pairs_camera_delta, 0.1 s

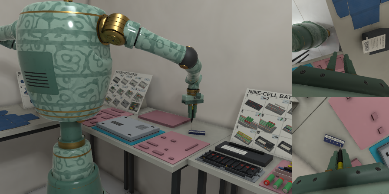R 255 104 1364, 0 98 22, -93 8 -36, 14. L -587 -43 1532, -1 97 23, -25 -23 94, 22. Base. Camera 506, 1 -97 -22

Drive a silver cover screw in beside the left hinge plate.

R: position x=+0 y=-2 z=+0 grip=-13 | L: position x=+0 y=+0 z=+0
